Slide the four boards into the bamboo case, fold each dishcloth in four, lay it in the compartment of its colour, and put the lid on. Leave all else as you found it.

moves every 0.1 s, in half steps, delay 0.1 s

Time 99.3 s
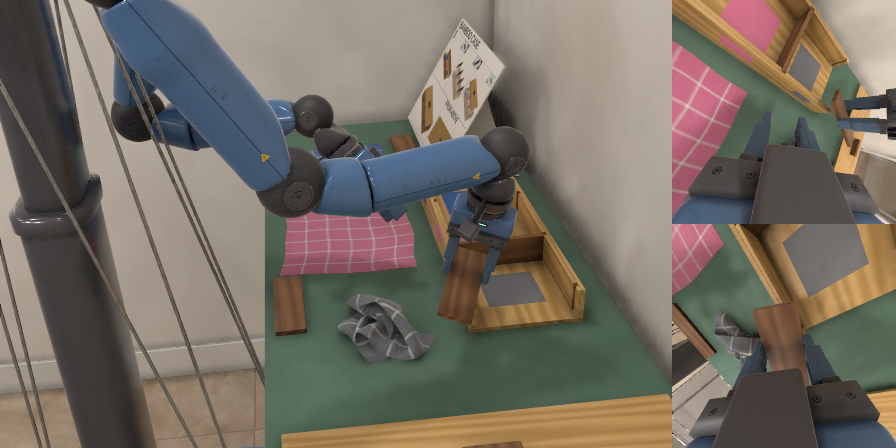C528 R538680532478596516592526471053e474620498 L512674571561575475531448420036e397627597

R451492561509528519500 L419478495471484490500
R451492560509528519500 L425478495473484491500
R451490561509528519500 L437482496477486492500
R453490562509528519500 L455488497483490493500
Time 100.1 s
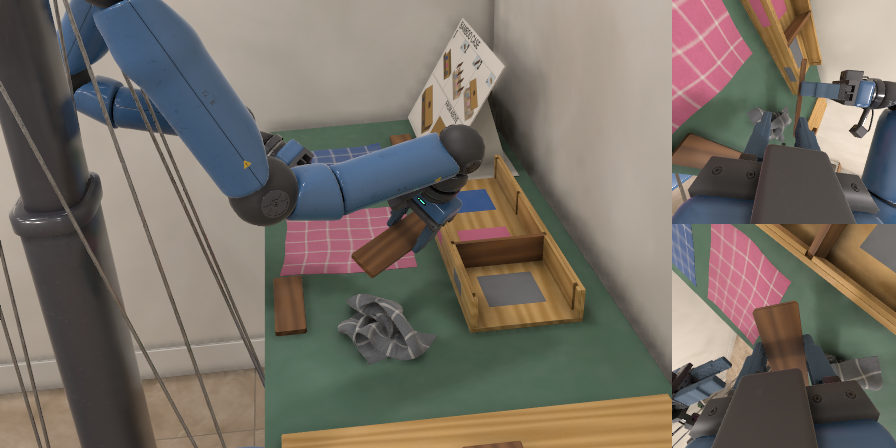C528 R515677560465584542560555442053e464624501 L487666570574558466535423446036e368611602

R465492545507522514500
R475494531504514509500
R487496517503508505500
R494500507
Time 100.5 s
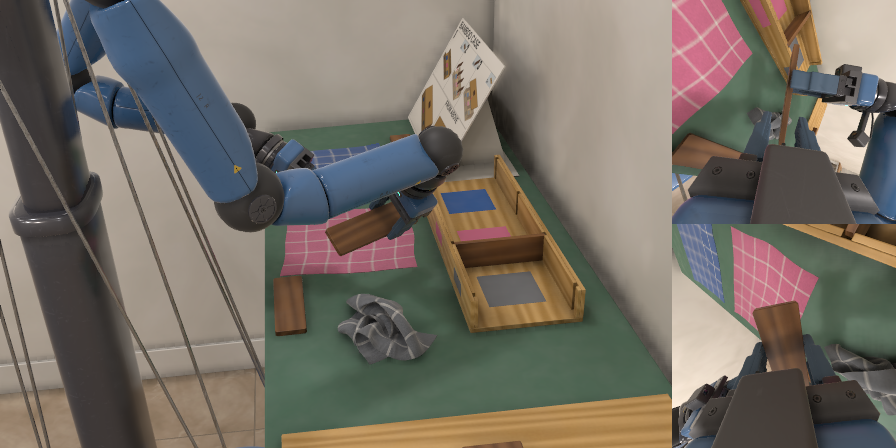C528 R508675570464578552544563436053e459626501 L487667569574558466535424446036e368611602

R499500502502500501500
hold
hold
hold
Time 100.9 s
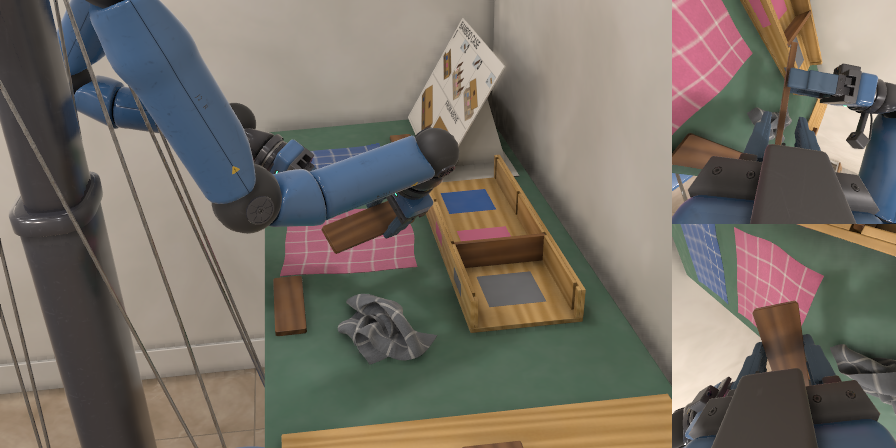C528 R507675571464576553543564437053e459626500 L488667569574558466535424446036e368611602

L512508493
L524518488498498499500
L531522485
L528522487
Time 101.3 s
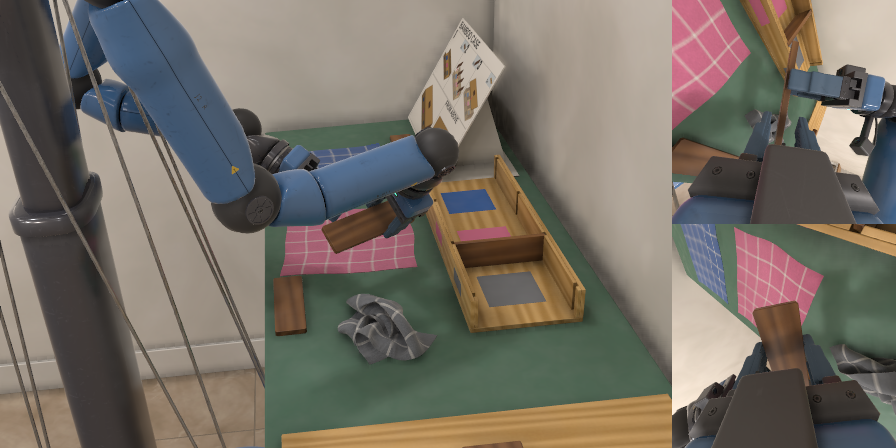C528 R507675571464577553543564437053e459626500 L491669568574558466536423447036e371613604

L521518489
L515512491
L507506496
hold
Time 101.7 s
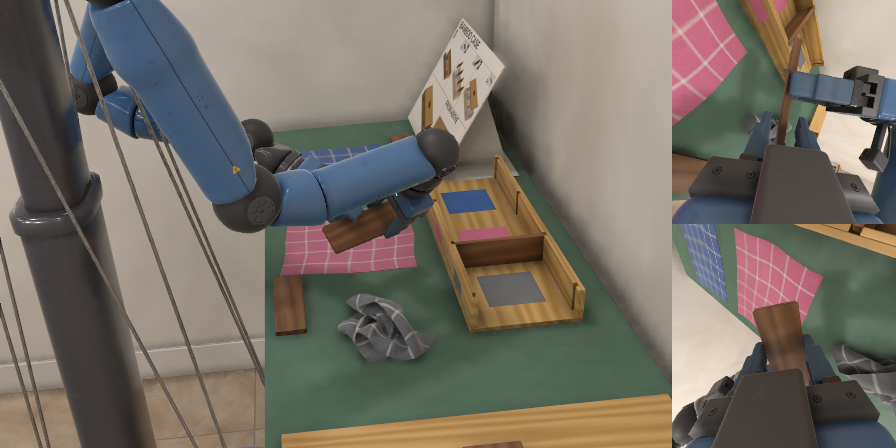C528 R507675571464577553543564437053e459626500 L496673565574558466536423447036e377617606

hold
L500498500500500500464
hold
hold
hold
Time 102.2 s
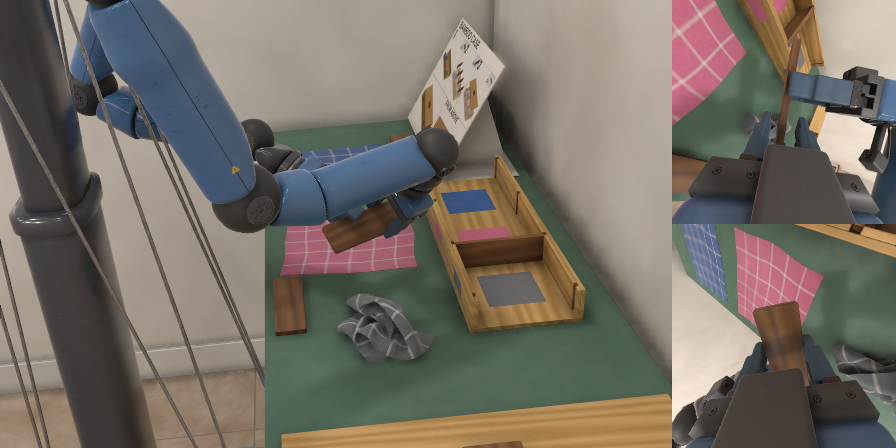C528 R507675571464577553543564437053e459626500 L496673565574558466536423447034e378617605

hold
L500498500
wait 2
R500500500500500500521
hold
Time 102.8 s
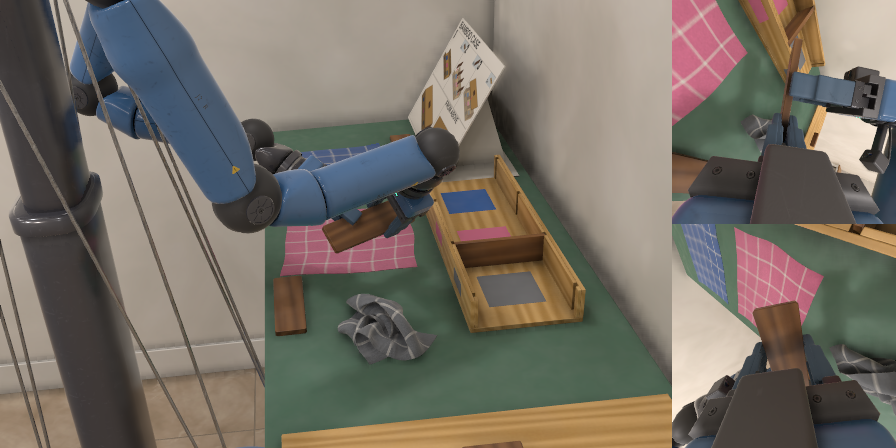C528 R507675571464577553543564437053e459626500 L496673566574558466536423447009e378617605

hold
hold
hold
hold
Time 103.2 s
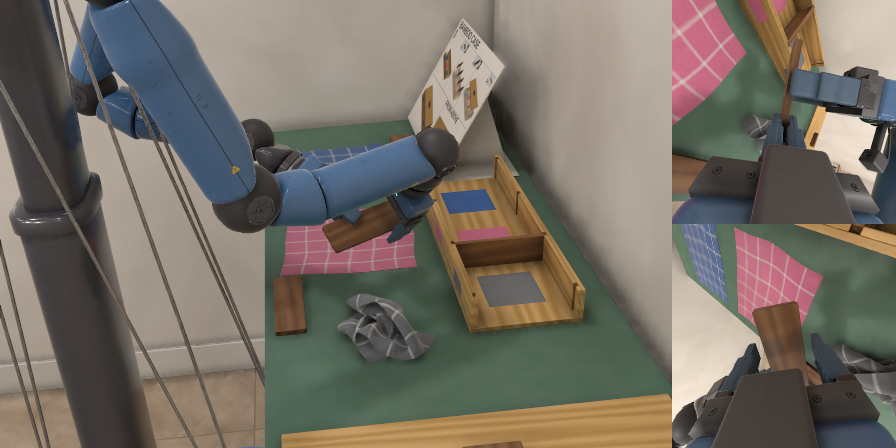C528 R507675571464577553543564437074e459626500 L496673565574558466536423447009e378617605

R504488491500500500460
R513470473498500499460
R514470446495498497460 L512500493506504502500
R507490417490494491500 L532502481514508504500
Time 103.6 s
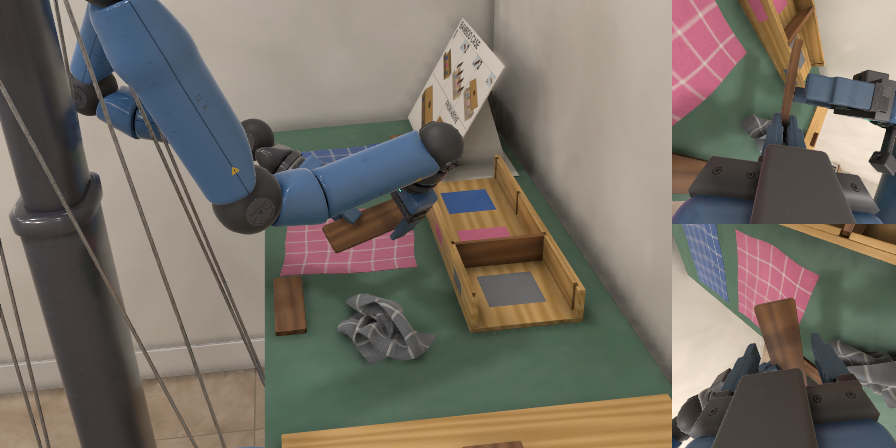C528 R509671567464577552544563436074e459626500 L496673565574558466536424446009e378617605

R502506399485492488462 L551504470519510505500
R499514394483492485500 L564506463525512507500
R499518394483492485500 L570506461527514507500
R497518394483492485500 L570504461527514507500
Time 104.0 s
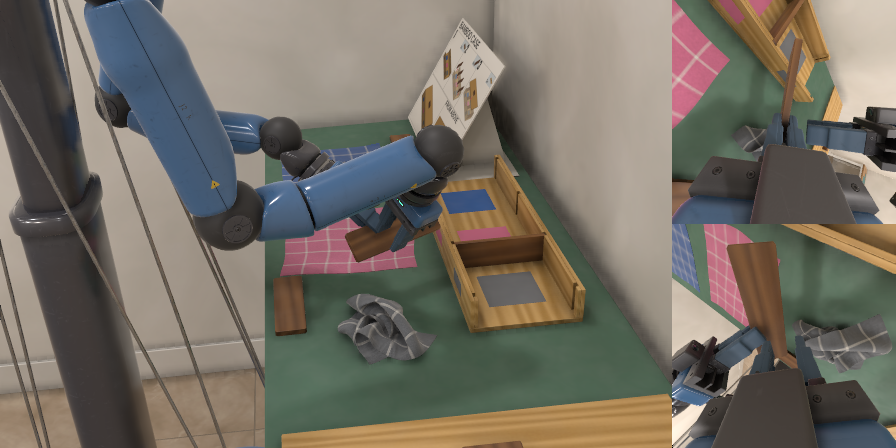C528 R510672545470586542553551432031e453628493 L508674558569566470533435432009e391624605

R497516394483492485500 L568504462527514507500
R497516394483492487500 L568504462527516507500
R497516392481492487500 L570504463527516507500
R497518392481490485500 L570504461529514508500
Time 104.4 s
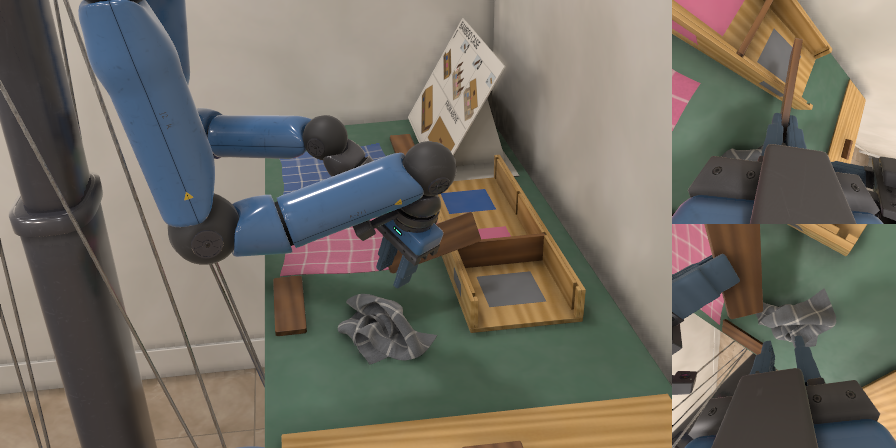C528 R509676521478593529561537430031e445630488 L524675550562575477527453416009e412630598

R499518394483490485500 L570504461529514508500
R499516392483492485500 L570502463527514507500
R499514392481492485500 L569502464527514507500
R499514394481492485500 L568502462527514507500
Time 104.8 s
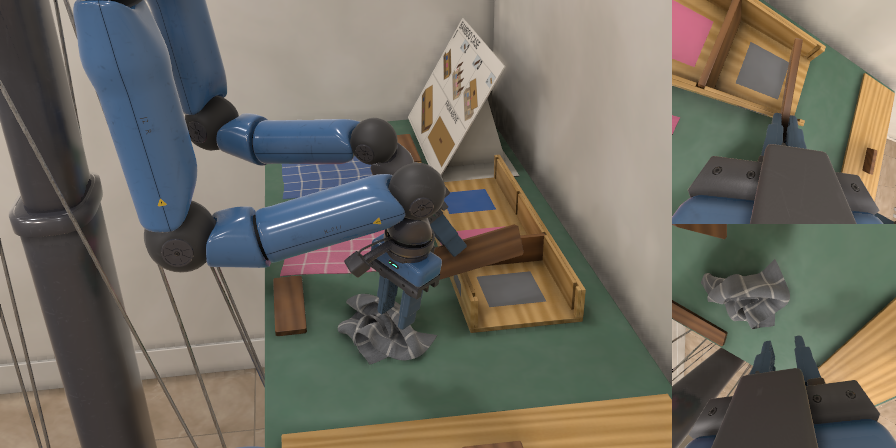C528 R509679497487598516569521431031e438631485 L540677541555583489520474406009e434630587

R498514396481492485500 L567502464525514507500
R499514402483492487500 L565502465525514507500
R500512421486494490500 L554500469521512506500
R500508444490496491500 L539498479515508504500
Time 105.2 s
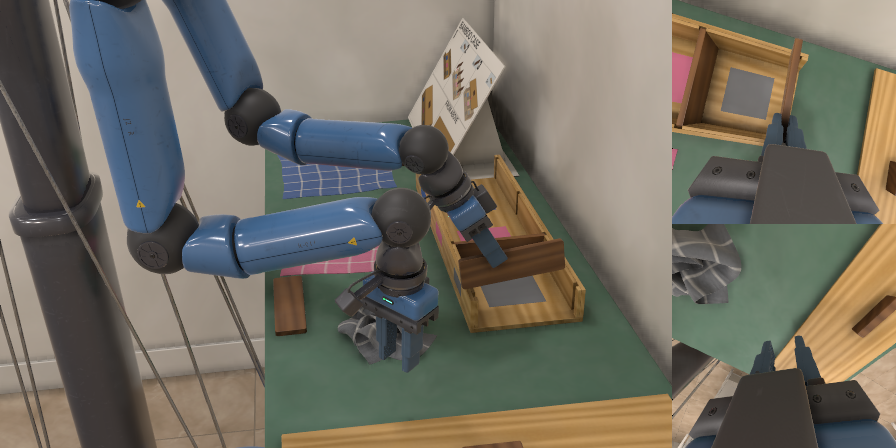C528 R509682475497600504574505433031e432631485 L555677533550587500510494401009e455624575

R500504469493496494500 L521500489508504502500
R499500489 L507498496502502501500
hold
L499498502500500500500
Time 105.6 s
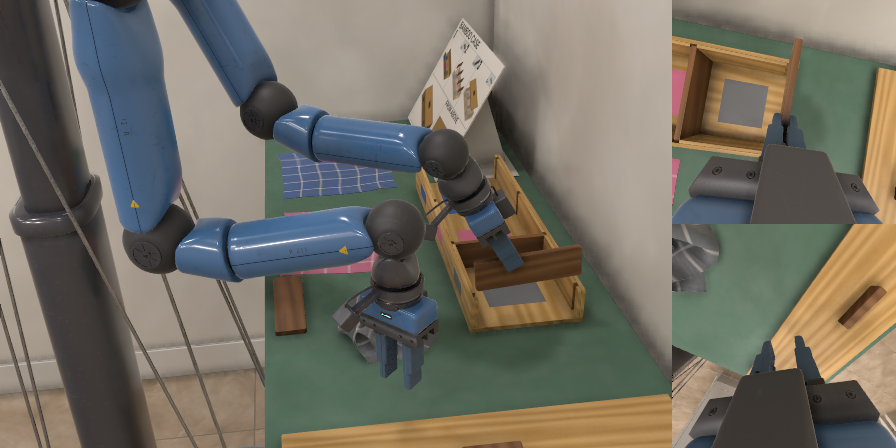C528 R509683469500600500576500435031e430631486 L559678531548588503507500400009e462620570

R500500500
hold
hold
hold
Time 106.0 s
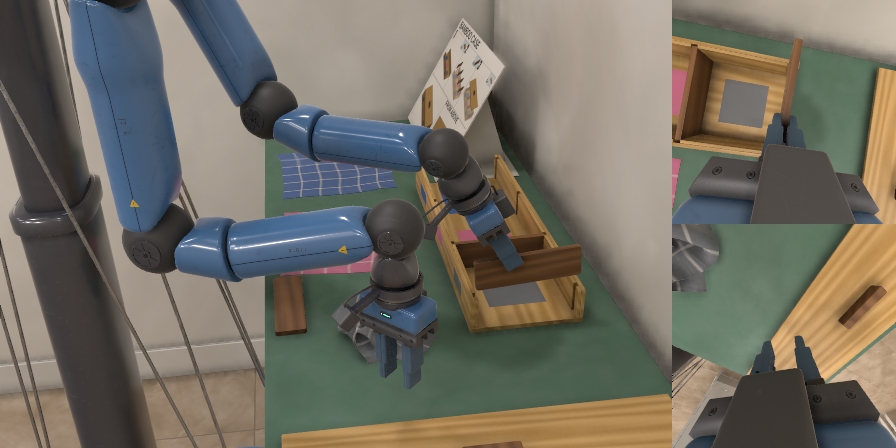C528 R509683470500600500576500435031e430631486 L559678531548588504507500400009e462620570

hold
L498496499501500496500
L498496499500500494500
L498504499
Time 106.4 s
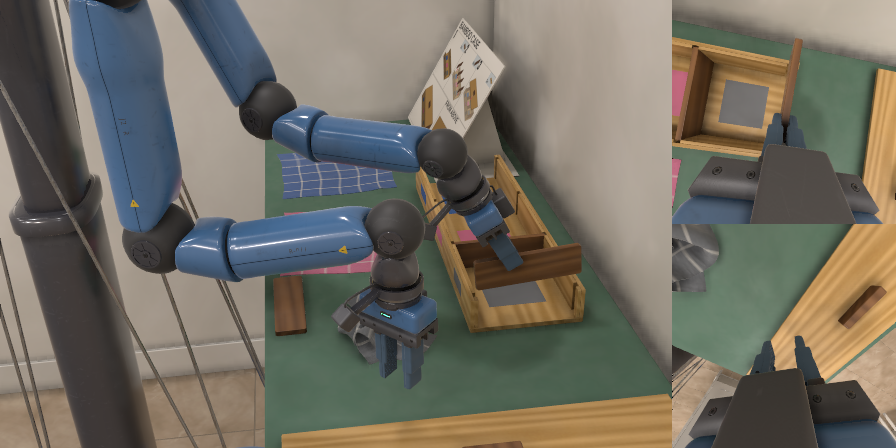C528 R509683470500600500576500435031e430631486 L559677531550587504507500400009e462620570

L500514500501500498500
L498518499
L498516499
L494512500499500502500
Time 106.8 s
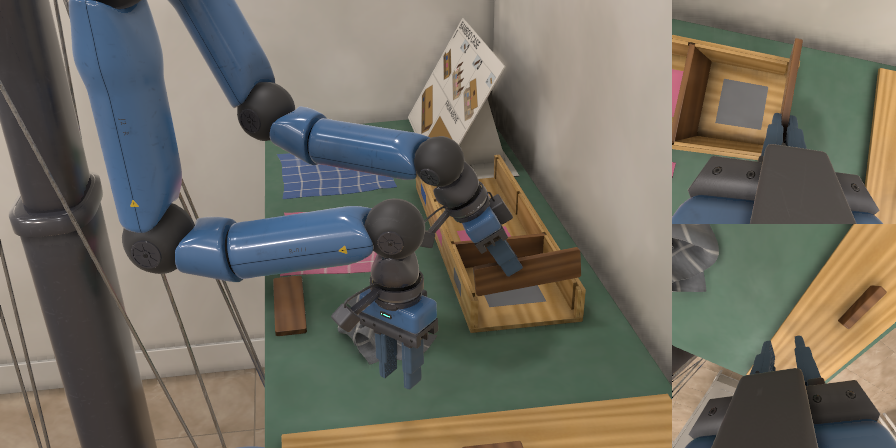C528 R509683470500600500576500435031e430631486 L559680531551586504507500400009e461620570

L492508500499500504500
L496510499500500508500
L502514501499500510500
L504528501500500508500
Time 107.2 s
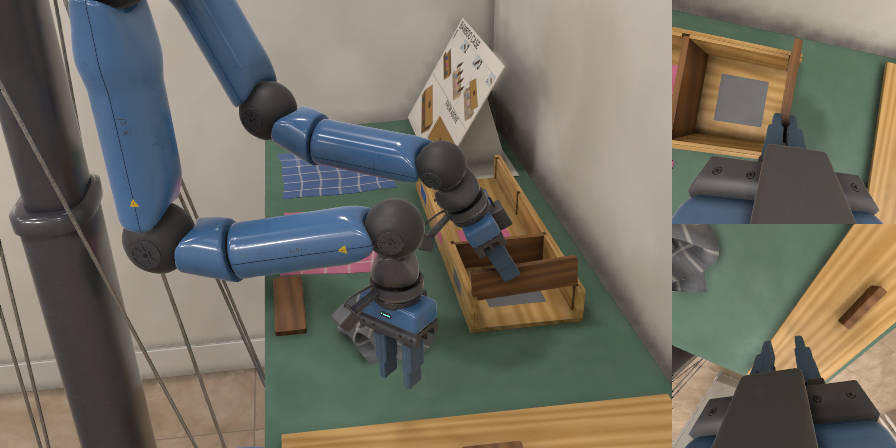C528 R509683470500600500576500435031e430631486 L558683531547588504507500400009e462620570

L502544501
L502544499
L500538500
L500524500
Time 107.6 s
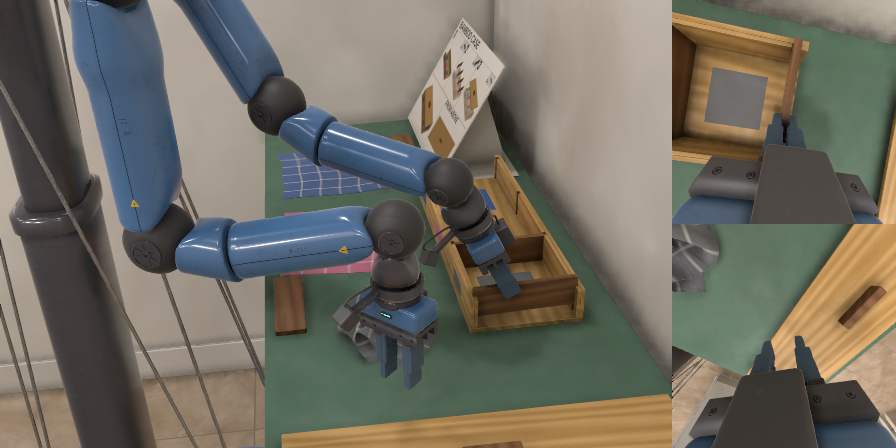C528 R509683470500600500576500435031e430631486 L558692531545589504508500400009e466617568

L501512498
hold
hold
L500502500500500500517
hold
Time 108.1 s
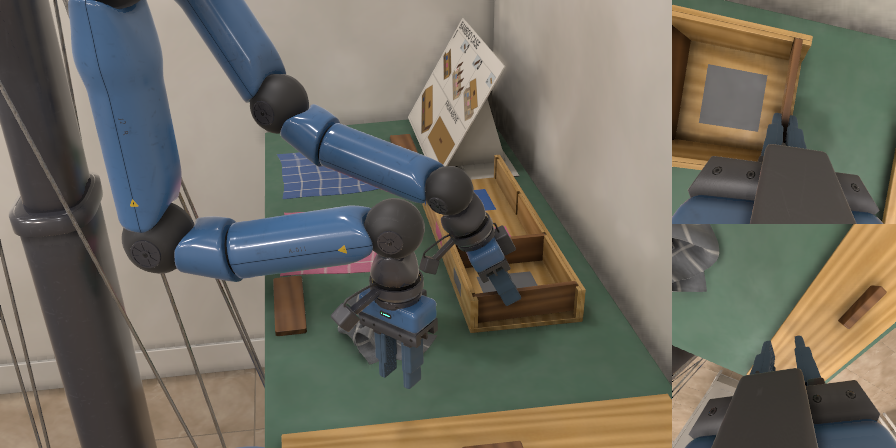C528 R509683470500600500576500435031e430631486 L559694531545589504508500400009e467616567

hold
hold
R500498500500500500505 L498494499
L494470500
